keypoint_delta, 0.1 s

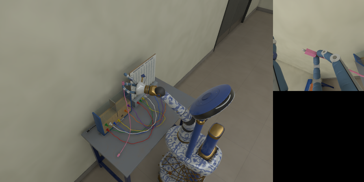R -110 958 967, -96 1 29, 3 100 6, 72, tips 0 -113 126, 8 -1 147, -11 -1 147. Base. Camera 1768, -2 72 69, 100 3 0

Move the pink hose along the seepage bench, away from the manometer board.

R504519529506554543531523531i488496494m511500496 B500500500
